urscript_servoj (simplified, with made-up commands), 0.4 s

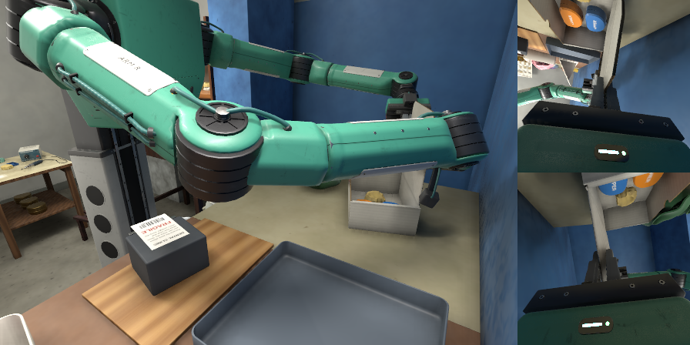R joints 65 17 -69 57 -61 57 -72, 739 35 167, 1 87 -49, -100 1 0, 9. L joints 73 40 -80 61 139 -67 94, 736 208 201, 3 -86 -51, 100 3 0, 2. Torso joints 695. Base. Camera 579 -649 396, -30 88 -37, 95 31 -3
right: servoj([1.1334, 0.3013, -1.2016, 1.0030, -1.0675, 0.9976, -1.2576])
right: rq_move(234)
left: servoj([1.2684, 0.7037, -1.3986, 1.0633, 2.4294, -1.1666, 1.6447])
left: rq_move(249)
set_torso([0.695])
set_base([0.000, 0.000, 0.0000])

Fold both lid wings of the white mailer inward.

right: servoj([1.1326, 0.3111, -1.2075, 1.0239, -1.0798, 0.9616, -1.2247])
right: rq_move(240)
left: servoj([1.3173, 0.7520, -1.4011, 1.0268, 2.4590, -1.2584, 1.6308])
left: rq_move(128)
